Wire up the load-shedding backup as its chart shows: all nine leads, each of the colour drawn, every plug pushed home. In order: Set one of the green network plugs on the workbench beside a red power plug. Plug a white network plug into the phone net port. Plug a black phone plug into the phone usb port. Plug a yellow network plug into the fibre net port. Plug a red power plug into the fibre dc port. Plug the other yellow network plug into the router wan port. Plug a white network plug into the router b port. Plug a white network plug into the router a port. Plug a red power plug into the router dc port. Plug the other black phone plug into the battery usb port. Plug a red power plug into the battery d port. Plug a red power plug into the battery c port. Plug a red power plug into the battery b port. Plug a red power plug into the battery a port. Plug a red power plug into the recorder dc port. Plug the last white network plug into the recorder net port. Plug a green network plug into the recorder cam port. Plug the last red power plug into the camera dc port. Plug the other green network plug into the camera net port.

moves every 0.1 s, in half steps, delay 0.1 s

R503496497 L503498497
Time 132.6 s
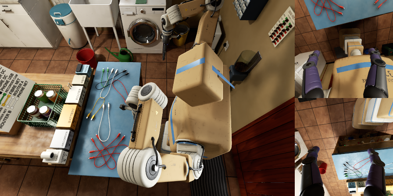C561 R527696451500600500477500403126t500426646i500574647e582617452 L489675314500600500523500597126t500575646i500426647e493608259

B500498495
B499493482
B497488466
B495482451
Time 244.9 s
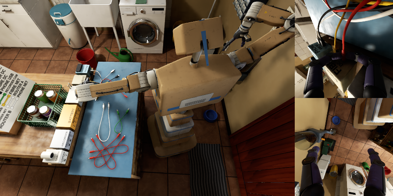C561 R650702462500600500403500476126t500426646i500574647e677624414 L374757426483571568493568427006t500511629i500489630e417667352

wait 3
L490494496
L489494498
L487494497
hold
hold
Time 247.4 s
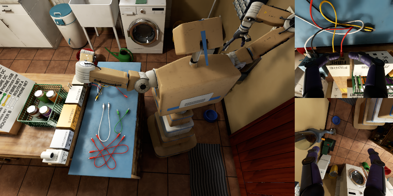C561 R650702462500600500403500476126t500426646i500574647e677625414 L386743421476597504490501400021t500519630i500482630e418651372

hold
hold
hold
Lt500505505i500495505
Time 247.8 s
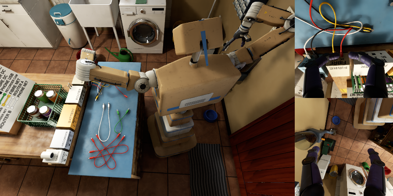C561 R650702462500600500403500476126t500426646i500574647e677625414 L386743421476597502490500400021t500519630i500482630e419649374

Lt500516512i500480514
Lt500534517i500460517
Lt500546512i500457512
Lt500538504i500464503
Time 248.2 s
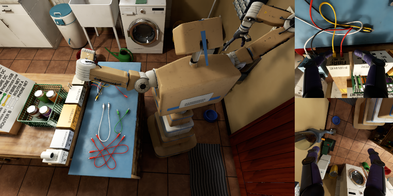C561 R650702462500600500403500476126t500426646i500574647e677625414 L386743421476597502490500400073t500544646i500454647e419649374

Lt500522498i500480498
hold
hold
L504498498499496502500t500498500i500503500
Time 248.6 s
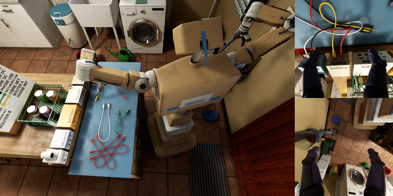C561 R650702462500600500403500476126t500426646i500574647e677625414 L386743421476597502490500400126t500574646i500427647e419649374

L508498497496490502500t500485500i500512500
L510496495495488503500t500486500i500512500
L510496495493486502500t500490499i500511499
L514498493493478502500t500494500i500511500
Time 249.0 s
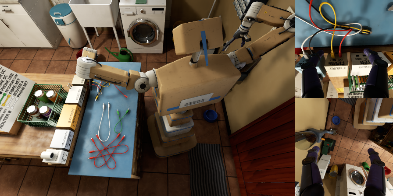C561 R650702462500600500403500476126t500426646i500574647e677625414 L387743420474597498497497400105t500561646i500439647e419648377

L515498492493472502500i500511500
L515498489493472499500t500495500i500512500
L515498486494470498500t500494500i500512500
L513500479501466496500t500493500i500512500
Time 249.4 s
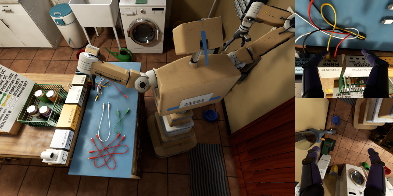C561 R650702462500600500403500476126t500426646i500574647e677625414 L390743419476596488517492402086t500555646i500452647e421647383

L508500473509466492500t500492500i500512500
L503500466515466492500t500492500i500512500
L500500463519470493500t500492500i500512500e485522429
L496500465524476494500t500492500i500512500e491520420
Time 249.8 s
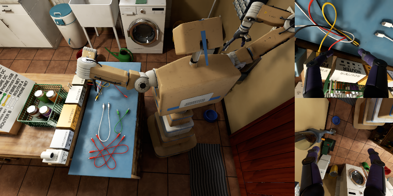C561 R650702462500600500403500476126t500426646i500574647e677625414 L392744413484598490541497409063t500545646i500466647e419650377

L495500469525482496500t500492500i500512500e496522417
L495502472524484497500t500488500i500507500e502518422
L495504472524480500500t500488500i500505500e510500434
L497504470523472501500t500488500i500504500
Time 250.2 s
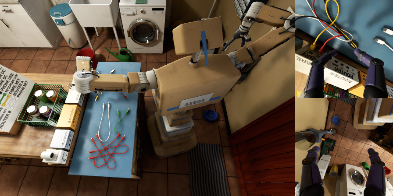C561 R650702462500600500403500476126t500426646i500574647e677625414 L390745408487599506553512416039t500533646i500477647e418654359

L500506473517466502500t500493500i500502500
L500506479510464504500t500492498i500514496
L502506489499464504500t500494500i500501500
L504504495490468505500t500490497i500513496
